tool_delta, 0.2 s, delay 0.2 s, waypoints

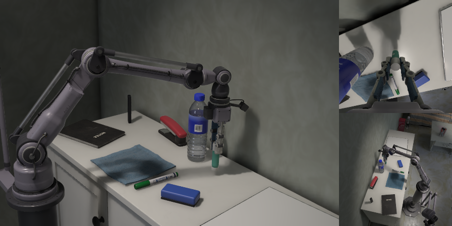R 167 663 1404, -1 100 0, 31 0 -95, 22. Camera 766, 1 37 93, 100 -2 0

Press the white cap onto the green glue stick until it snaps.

R500500510500501500478
